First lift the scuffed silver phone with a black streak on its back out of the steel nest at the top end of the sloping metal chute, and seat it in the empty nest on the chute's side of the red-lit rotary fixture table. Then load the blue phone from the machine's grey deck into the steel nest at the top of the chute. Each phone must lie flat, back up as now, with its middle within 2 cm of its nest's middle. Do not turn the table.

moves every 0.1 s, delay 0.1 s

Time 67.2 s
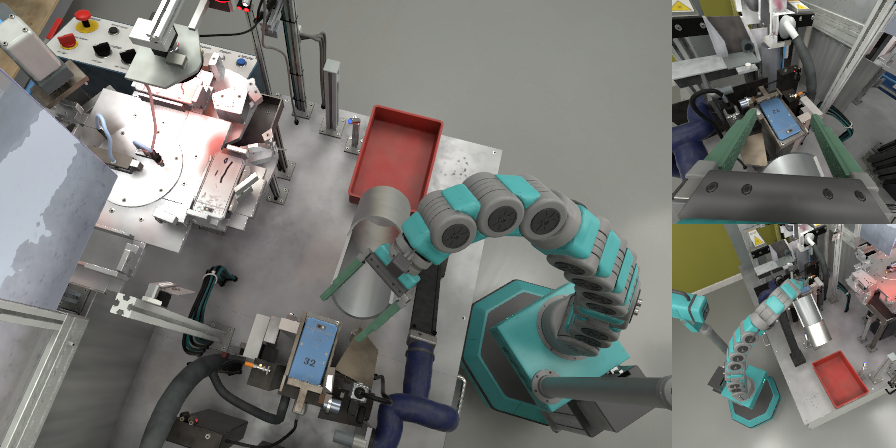C572 R501701274434550443435500576080e603691307

done
